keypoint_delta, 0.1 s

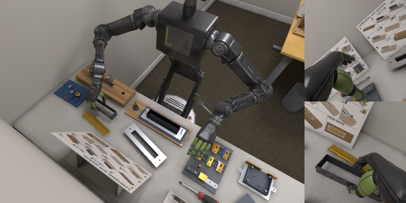R -280 952 611, 20 97 -14, -58 0 -82, 41, tips 15 18 124, 23 74 125, 6 74 125, -10 40 60, -21 40 54. L 221 855 325, -30 86 -41, 53 50 68, 96, tips 15 12 123, 21 -106 124, 4 -106 125, -13 -107 122, -28 -104 102. Base. Camera 1007, 2 83 56, 100 -3 0

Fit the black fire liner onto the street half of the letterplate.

R499493500492499487510499512t501518496i499490498m500491497r500501498l500500498 L500500500500500500500500500t500500500 B500500500
